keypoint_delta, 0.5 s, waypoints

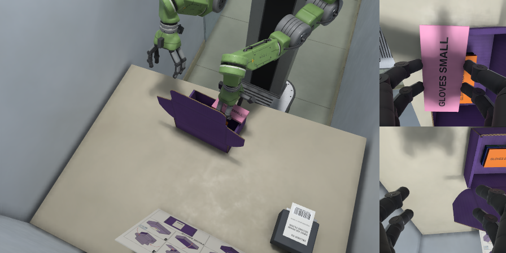R -152 851 697, -18 93 -31, 86 0 -52, 90, tips 18 -53 147, 18 53 147, -18 52 147, -18 -53 147. L 85 959 573, 1 100 1, -58 1 -81, 52, tips 19 34 146, 18 -34 146, -18 -34 146, -18 34 147. Base. Camera 1080, -6 88 46, 100 7 0

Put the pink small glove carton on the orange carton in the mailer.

R499500501504500497497500502t500500500i500501500m500501500r500500500 L425504497508498509484500489t500490498i500516497m500516497r500483497 B500501500
